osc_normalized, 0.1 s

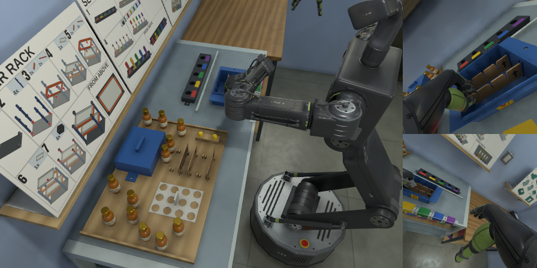R 314 -374 1167, 0 0 -100, 100 0 0, 96, tips 15 -12 123, 21 106 124, 4 106 125, -13 107 122, -28 104 102. L 484 -23 879, 8 -1 -100, -97 -25 -8, 0, tips 15 -39 124, 24 -53 126, 6 -52 125, -10 -43 57, -22 -41 51. Base. Camera 112 956 1778, 32 -58 -75, -88 -48 0

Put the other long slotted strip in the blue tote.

[0.000, 0.000, 0.000, 0.000, 0.000, 0.000, -1.00, 0.000, 0.000, 0.000, 0.000, 0.000, 0.000, 0.000, 0.000, 0.000, 0.000, 0.000, 0.000, 0.000, 0.000, 0.000, 0.000, 0.000, 0.000, 0.000, 0.000, 0.000, 1.00, 0.000, 0.032, 0.007, 0.000, -0.018, 0.006, 0.001, -0.019, 0.006, 0.000, 0.001, 0.009, 0.000, 0.000, 0.000, 0.000, 0.000, 0.000]
